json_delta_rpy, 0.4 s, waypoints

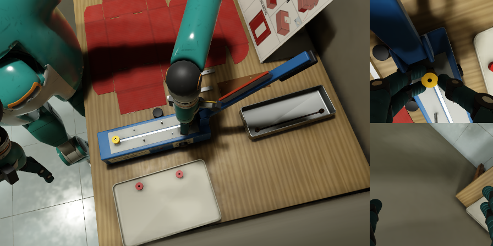R 391 -90 285, 20 -43 -88, -27 84 -48, 126, tips 0 -75 146, 12 74 147, -12 74 147. L 406 313 97, 1 0 -100, 69 -72 1, 13, tips 0 16 146, 12 -15 147, -12 -14 146. Base. Camera 643 172 829, -30 17 -94, 58 81 -5

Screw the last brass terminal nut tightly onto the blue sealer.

{"right": {"position": {"x": 0.0, "y": -0.3, "z": 0.0}}, "left": {"position": {"x": 1.0, "y": 1.6, "z": 0.1}, "rotation": {"roll": -0.6, "pitch": 0.2, "yaw": 37.8}, "grip": 0.16, "thumb": {"thumb_x": 0.0, "thumb_y": 4.0, "thumb_z": 0.1}, "index": {"index_x": 0.0, "index_y": -3.2, "index_z": 0.1}, "middle": {"middle_x": 0.0, "middle_y": -4.7, "middle_z": 0.4}}, "base": {"forward": -0.1, "left": 0.0, "turn_left": 0.0}}
